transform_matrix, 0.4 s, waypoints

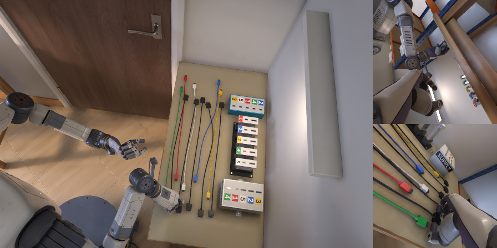R 342 -375 795, -22 -8 -97, 31 -95 1, 15, tips 16 26 105, 17 70 105, 6 44 73, -10 40 65, -21 39 58. L 480 -163 875, 73 -67 17, 68 67 -29, 15, tips 15 -27 125, 16 -69 126, 6 -44 74, -9 -40 66, -21 -39 59. Base. Camera 207 -480 2000, 37 17 -91, 50 -86 4
right matrix: 0.925 0.308 -0.221 0.342 0.297 -0.951 -0.083 -0.375 -0.236 0.011 -0.972 0.795; gripper: 0.015; thumb: 0.016 0.026 0.105; index: 0.017 0.070 0.105; middle: 0.006 0.044 0.073; ring: -0.010 0.040 0.065; little: -0.021 0.039 0.058
left matrix: -0.081 0.683 0.726 0.480 -0.332 0.668 -0.666 -0.163 -0.940 -0.295 0.172 0.875; gripper: 0.015; thumb: 0.015 -0.027 0.125; index: 0.016 -0.069 0.126; middle: 0.006 -0.044 0.074; ring: -0.009 -0.040 0.066; little: -0.021 -0.039 0.059
base: 0.000 0.000 0.000

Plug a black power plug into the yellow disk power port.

right matrix: 0.920 0.318 -0.230 0.341 0.309 -0.948 -0.076 -0.373 -0.243 -0.001 -0.970 0.790; gripper: 0.000; thumb: 0.018 0.032 0.104; index: 0.018 0.064 0.105; middle: 0.006 0.044 0.069; ring: -0.010 0.040 0.061; little: -0.020 0.039 0.055
left matrix: -0.097 0.678 0.728 0.480 -0.336 0.667 -0.665 -0.163 -0.937 -0.309 0.163 0.875; index: 0.015 -0.069 0.126; middle: 0.007 -0.043 0.074; ring: -0.010 -0.040 0.065; little: -0.021 -0.040 0.059
